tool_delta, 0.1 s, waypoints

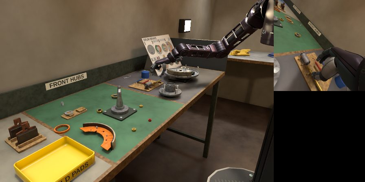R 120 325 1119, -26 96 0, -95 -26 15, 35, tips 13 15 104, 20 63 105, 6 63 105, -8 33 56, -18 33 50. Base. Camera 412, 0 36 93, 100 0 0

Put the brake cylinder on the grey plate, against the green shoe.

R523525518517495533501t500499500i500500500m500500500r500500500l500500500 B500500500
